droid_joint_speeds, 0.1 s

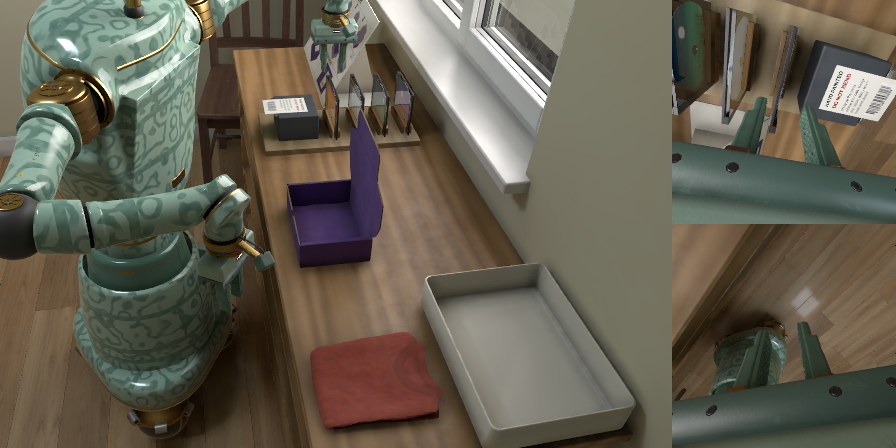R joints 106 72 -98 115 120 -102 80, 457 -358 121, 2 -1 -100, -9 -100 0, 28. L joints 110 86 -87 119 139 -124 15, 401 422 201, -1 1 -100, -88 -48 0, 36. Torso joints 234. Base. Camera 818 -1039 931, -19 74 -64, 96 29 4

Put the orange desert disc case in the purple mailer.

[0.00, -0.02, 0.00, -0.02, 0.00, 0.00, 0.00, 0.74, -0.53, -0.02, -0.18, 0.03, -0.91, 0.92, -0.62, 0.67, 0.000, 0.000, 0.000, 0.00]
